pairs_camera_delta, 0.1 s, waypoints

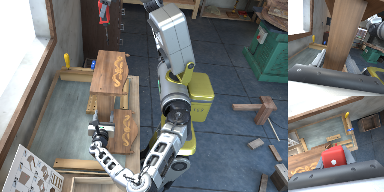R -198 -406 1241, -36 63 69, 8 -72 69, 42. L -184 81 1185, 0 -67 74, 99 8 7, 60. Base. Camera 1166, 11 -74 -67

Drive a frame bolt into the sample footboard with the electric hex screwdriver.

R: position x=+19 y=+16 z=-78 rotation rx=-1.8 ry=-20.6 rz=-13.8 grip=-10 | L: position x=+1 y=+1 z=+0 rotation rx=-0.3 ry=-0.4 rz=-0.1 grip=-10 | base forward=+1 left=+0 turn_left=+0.0
